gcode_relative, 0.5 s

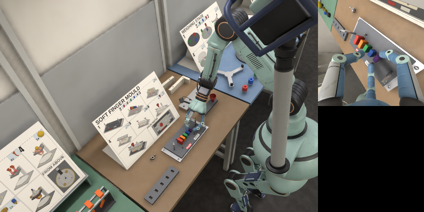R 332 191 59, -1 69 -73, 3 -73 -69, 38, tips 0 -26 147, 23 18 147, -22 13 146. Base. Camera -185 866 1146, 50 -47 -73, -77 -63 -12

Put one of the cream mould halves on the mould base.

G91 G1 X53.3 Y-48.9 Z50.2 A-0.8 B0.0 C-0.1 S37.6
M100 (index) -3.5 -6.5 -1.2
